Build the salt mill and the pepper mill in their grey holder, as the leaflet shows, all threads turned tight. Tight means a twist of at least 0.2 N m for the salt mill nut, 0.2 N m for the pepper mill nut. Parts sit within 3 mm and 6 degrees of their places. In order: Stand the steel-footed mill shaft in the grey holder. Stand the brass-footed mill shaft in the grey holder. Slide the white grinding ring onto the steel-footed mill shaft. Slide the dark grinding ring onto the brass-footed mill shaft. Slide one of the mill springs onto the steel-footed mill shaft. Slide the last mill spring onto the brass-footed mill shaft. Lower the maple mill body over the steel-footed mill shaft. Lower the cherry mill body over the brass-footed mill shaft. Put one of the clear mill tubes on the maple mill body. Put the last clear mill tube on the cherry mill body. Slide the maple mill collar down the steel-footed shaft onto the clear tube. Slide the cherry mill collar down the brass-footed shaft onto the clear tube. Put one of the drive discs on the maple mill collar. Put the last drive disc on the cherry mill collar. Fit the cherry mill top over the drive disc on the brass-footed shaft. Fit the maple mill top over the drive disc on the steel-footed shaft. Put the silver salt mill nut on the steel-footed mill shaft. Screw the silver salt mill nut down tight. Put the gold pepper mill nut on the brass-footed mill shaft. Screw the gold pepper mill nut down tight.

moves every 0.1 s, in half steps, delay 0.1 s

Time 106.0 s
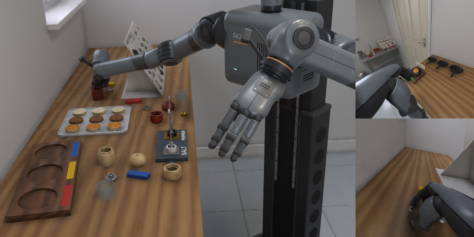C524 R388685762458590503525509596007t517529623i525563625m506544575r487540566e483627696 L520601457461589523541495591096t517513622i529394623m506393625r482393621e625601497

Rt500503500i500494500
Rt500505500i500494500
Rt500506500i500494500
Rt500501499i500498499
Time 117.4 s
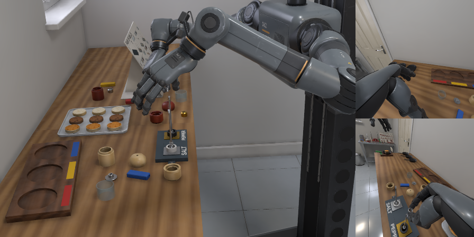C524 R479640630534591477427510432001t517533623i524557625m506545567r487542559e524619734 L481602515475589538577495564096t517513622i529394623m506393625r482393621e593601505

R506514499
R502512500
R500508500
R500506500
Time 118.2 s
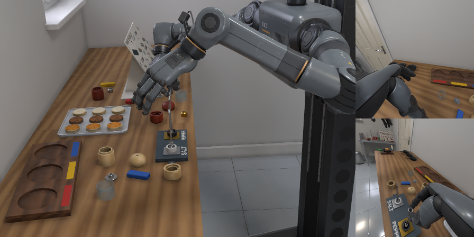C524 R480644630534591477427510432001t517533623i524557625m506545567r487542559e525620735 L481601515475589538577495564096t517513622i529394623m506393625r482393621e593601505

R500534500
R500560502
R500582502
R502592500i499494498m500499501r500500501
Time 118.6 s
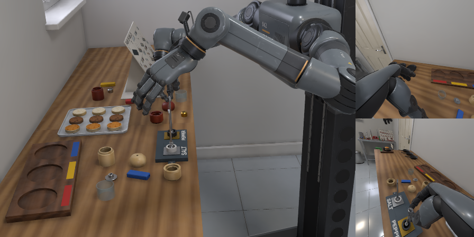C524 R480653630535591477427511432001t517533623i524557625m506545567r487542559e528625735 L481601515475589538577495564096t517513622i529394623m506393625r482393621e593601505

R502590500t501505498i499493497
R500576502t501507498i499492497m500500499r500501500
R500558502t502508498i499491497m500501498r500501498
R500538500t502509498i499491497m500500497
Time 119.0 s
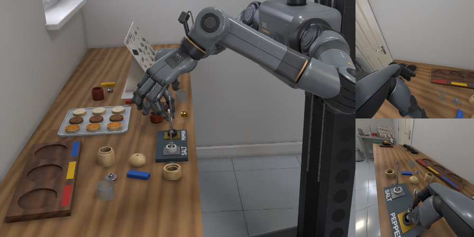C524 R480671630535591477427511432000t517533623i524556625m506544567r487542559e532630733 L481601515475589538577495564096t517513622i529394623m506393625r482393621e593601505

R502524500502500500500t502506499i500494498m500500498
R500512500t502504499i500495498m500501500
R500508500m500500502r500499501
Rr500499502
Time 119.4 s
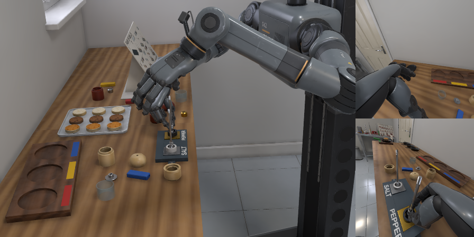C524 R480676630535591478427511432001t517533623i524556625m506545565r487542558e532632733 L481601515475589538577495564096t517513622i529394623m506393625r482393621e593601505

Rt501505499m500499502
hold
hold
Lm500501500
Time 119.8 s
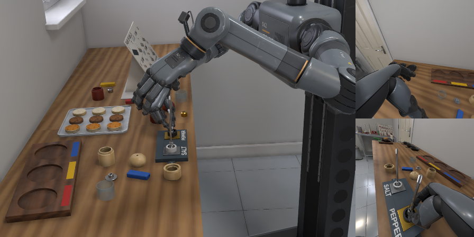C524 R480676630535591478427511432001t517533624i524556625m506544567r487541559e532632733 L481601515475589538577495564096t517513622i529394623m506393625r482393621e593601505

Lm500515500r501508501
Lm500547486r503537497
Li500501500m500555466r505562472
Lm500542454r504553452
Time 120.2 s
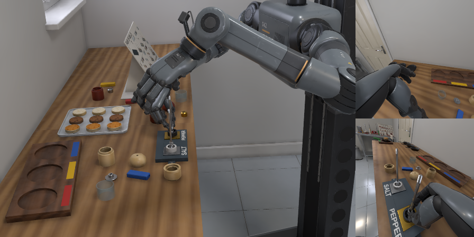C524 R480676630535591478427511432001t517533624i524556625m506544567r487541560e532632733 L481601515475589538577495564086t517513622i529394624m506427618r484419621e593601505

Lm500518465r502527455
hold
Lr500501492
Lr500500495
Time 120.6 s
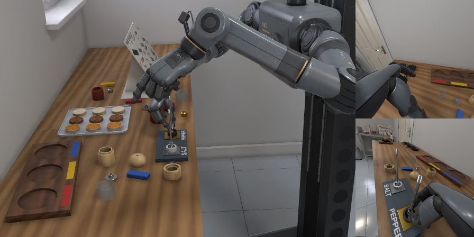C524 R480676630535591478427511432001t517533624i524556625m506544567r487541560e532632733 L481601515475589538577495564071t517513622i529395624m506456576r487460572e593601505

Rt501502499i500498499 Lr500500496
Rt500501500i500499500
Rt500499500i500501500
Rt500498500i500502500
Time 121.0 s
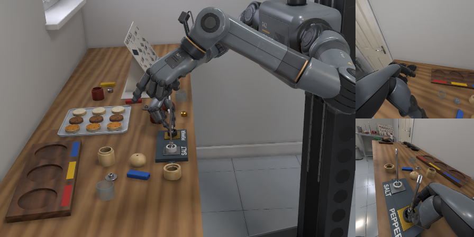C524 R480676630535591478427511432002t517532624i524557625m506544567r487541560e532632733 L481601515475589538577495564071t517513622i529395624m506456575r487460567e593601505

Rt500498500i500502500
Rt500497500i500503500
R498496502t500493500i501509500m500500503r500499503
R492488505t500495500m500500505r500499505
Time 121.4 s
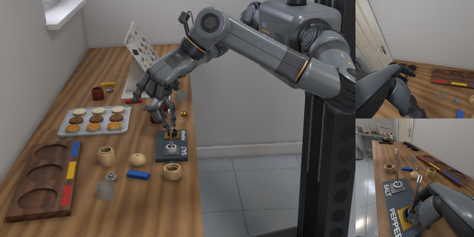C524 R480676631535591478427511432006t517529624i525560625m506544567r487541560e532632733 L481601515475589538577495564071t517513622i529395624m506456575r487460567e593601505

R483478512500502500500m500500506r500499505
R468466523500506500500r500500504
R457460535498512500500i500501500m500500503
R454460545500522500500
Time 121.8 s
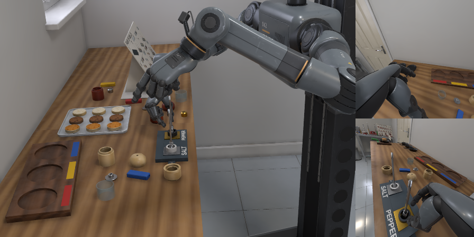C524 R475670634534591477425511435014t517525624i525567625m506544574r487540566e531628735 L481601515475589538577495564071t517513622i529395624m506456575r487460567e593601505

R455462553500530500500r500500501
R455464555500536500500
R454466557500538500500
R454464557500538502500
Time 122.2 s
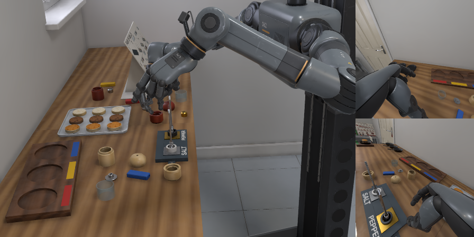C524 R465662645527591469412511454014t517525624i525568625m506544575r487540567e534623740 L481601515475589538577495564071t517513622i529395624m506456575r487460567e593601505

R455466555500538502500
R455466555498538500500
R456464557498538500500
R455464555500538502500
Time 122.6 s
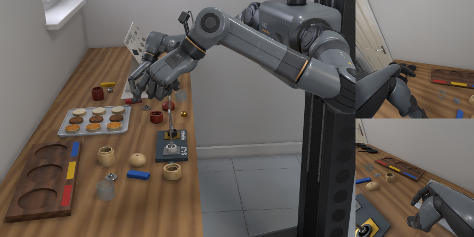C524 R455654657517591461402510480014t517525624i525568625m506544575r487540567e537620743 L481601515475589538577495564071t517513622i529395624m506456575r487460567e593601505

R455466555502538502500
R455466555500540500500
R455466553500538500500
R457466551500536500500
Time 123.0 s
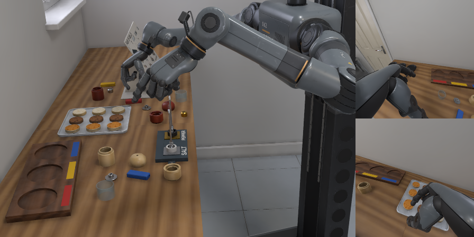C524 R445647669505591458401510509014t517525624i525568625m506544575r487540567e537618744 L481601515475589538577495564071t517513622i529395624m506456575r487460567e593601505

R464472544500530502500
R477480531500522502500
R488490515500512500500
R494496505
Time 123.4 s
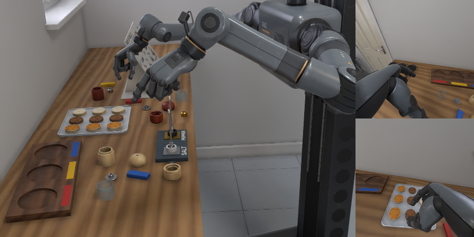C524 R437641677496590458405509529014t517525624i525568625m506544575r487540567e535617743 L481601515475589538577495564071t517513622i529395624m506456575r487460567e593601505

R500500500
hold
hold
B504500500
B516500500
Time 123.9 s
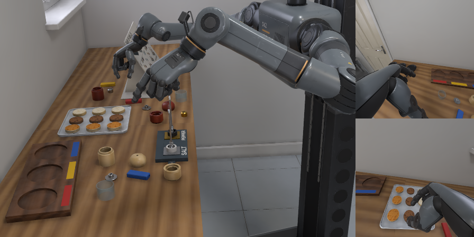C524 R437641677496591458405509529014t517525624i525568625m506544575r487540567e535617743 L481601515475589538577495564071t517513622i529395624m506456575r487460567e592601505

B528500500
B533500501
B524500501
hold
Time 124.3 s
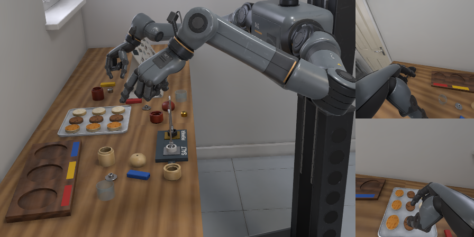C524 R426642674496591458405509529014t517525624i525568625m506544575r487540567e524617740 L469602512475589538577495564071t517513622i529395624m506456575r487460567e581601501

hold
hold
hold
hold
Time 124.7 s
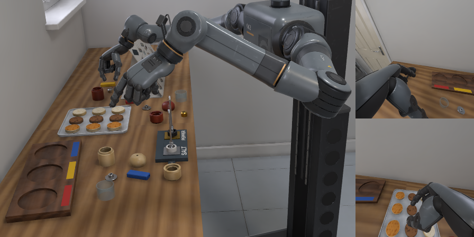C524 R427640674495590458405509529014t517525624i525568625m506544575r487540567e523617740 L471601512474589538577495564071t517513622i529395624m506456575r487460567e582601501

hold
hold
hold
hold
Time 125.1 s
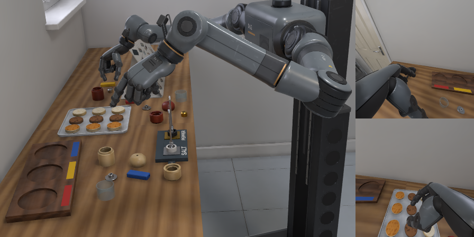C524 R424642674496591458405510529014t517525624i525568625m506544575r487540567e523617740 L468602511475589538577494564071t517513622i529395624m506456575r487460567e581601501

hold
L489514513500504500500t500496501i499509501
L475532529500510500500t500490502i499515502
L467548548500518500500t500490501i499515501
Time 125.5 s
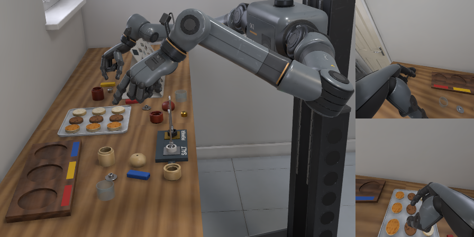C524 R426641674496591458405509529014t517525624i525568625m506544575r487540567e524617740 L468603514476589538578495562065t517511623i528401624m506456575r487460567e580603502

L462558562500522500500t500488500i500506500
L459566571500524500500t500495500i500504500
L455568573500526500500t500495500
L453570571500526500500t500496500i500505500m500500499r500500499
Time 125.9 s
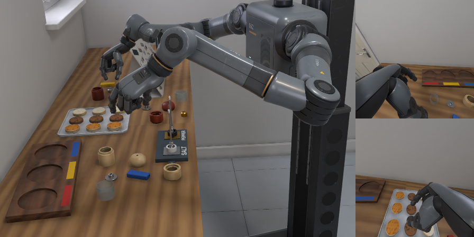C524 R426641674496591458405509529014t517525624i525568625m506544575r487540567e523617740 L460616527483589542588495548048t517499623i527411625m506456575r487460567e571610504

L453568569500526500500t500490501i499509500m500500497r500500498
L455568573500526502500t500498500i500501500m500500499r500499500
L457568573500524502500i500496500m500500501r500500501
L457568571500524500500r500500501
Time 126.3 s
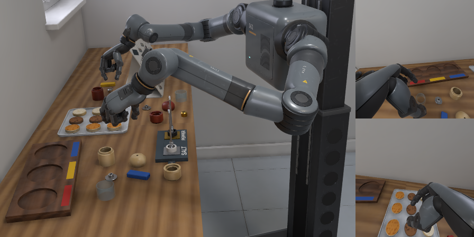C524 R425641674496591458405509529014t517525624i525568625m506544575r487540567e523617740 L450631543491589544595495530040t517493624i527417625m506456574r487460566e561617510

L455568571500524500500
L453568571500524502500
L455568573500526502500
L457568573500526500500
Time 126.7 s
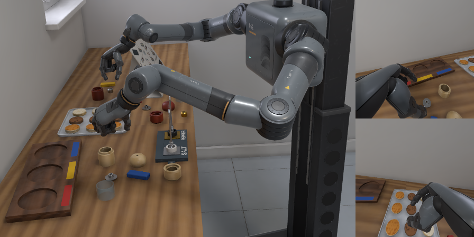C524 R425641674496591458405509529014t517525624i525568625m506544575r487540567e523617740 L441646559500589545599494511044t517495624i527412625m506456575r487460567e550623519

L455568571500524500500
L455566571500524502500
L460562564500522502500
L471552547500516500500
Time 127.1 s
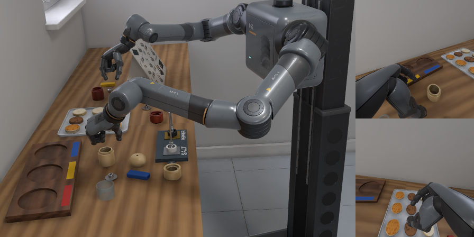C524 R425641674496591458405509529014t517525624i525568625m506544575r487540567e523617740 L432661574509589545600495492044t517495623i527412625m506456575r487460567e538626531

L483538528500510500500
L491522513
L498510502
hold
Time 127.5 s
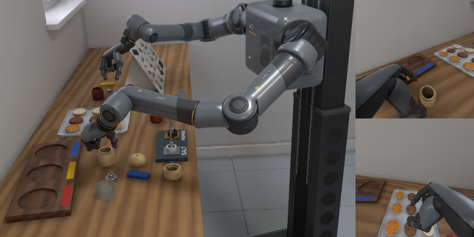C524 R425641674496591458405509529014t517525624i525568625m506544575r487540567e523617740 L428668580512589544599494485044t517495623i527412625m506456575r487460567e534627535

hold
L500500500
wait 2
L501506508
L502512520
